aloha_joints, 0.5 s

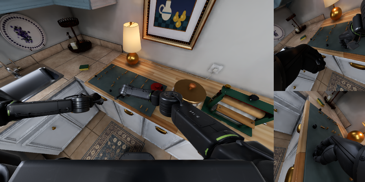R joints 61 -6 -95 48 40 -41 48, 565 119 25, 0 0 -100, 88 47 0, 11, tips 12 25 105, 21 49 106, 5 47 105, -8 33 50, -18 33 45. L joints 81 68 -114 131 22 -63 111, 433 232 143, 10 -18 -98, -93 -35 -3, 10, tips 11 -27 104, 20 -51 106, 5 -49 105, -9 -36 47, -18 -35 43. Torso joints 912. Base. Head 0 52. Camera 115 -12 662, 62 1 -78, 0 -100 -1
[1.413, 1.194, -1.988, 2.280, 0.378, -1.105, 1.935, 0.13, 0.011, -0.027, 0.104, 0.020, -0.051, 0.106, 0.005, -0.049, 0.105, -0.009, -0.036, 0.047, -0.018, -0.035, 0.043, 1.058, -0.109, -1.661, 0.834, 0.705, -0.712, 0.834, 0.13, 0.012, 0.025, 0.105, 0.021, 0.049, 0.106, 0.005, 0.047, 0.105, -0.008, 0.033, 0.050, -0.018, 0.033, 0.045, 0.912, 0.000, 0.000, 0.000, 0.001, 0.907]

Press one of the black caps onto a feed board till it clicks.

[1.409, 1.193, -1.988, 2.284, 0.375, -1.116, 1.946, 0.00, 0.015, -0.044, 0.099, 0.018, -0.039, 0.101, 0.005, -0.045, 0.102, -0.009, -0.036, 0.046, -0.018, -0.034, 0.044, 1.138, 0.111, -1.581, 1.154, 0.762, -0.841, 0.756, 0.00, 0.015, 0.039, 0.101, 0.018, 0.038, 0.102, 0.004, 0.044, 0.103, -0.008, 0.034, 0.048, -0.018, 0.034, 0.043, 0.912, 0.000, 0.000, 0.000, 0.001, 0.907]
